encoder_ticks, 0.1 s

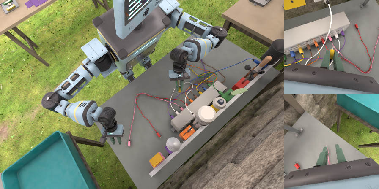R joints 115 86 -91 128 60 -84 82, 443 -468 137, 38 -31 -87, -63 -78 0, 26. L joints 101 25 -72 125 60 -92 57, 443 12 166, 40 -29 -87, -59 -81 0, 13. Torso joints 414. Base. Camera 681 -303 972, -40 14 -90, 61 78 -16
3360,3031,1012,3499,2727,1090,2978,26,3203,2334,1231,3472,2730,1002,2697,13,414,0,0,2048

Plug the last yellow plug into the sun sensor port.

3360,3031,1012,3499,2727,1091,2978,26,3230,2300,1242,3370,2697,925,2829,0,415,0,0,2048
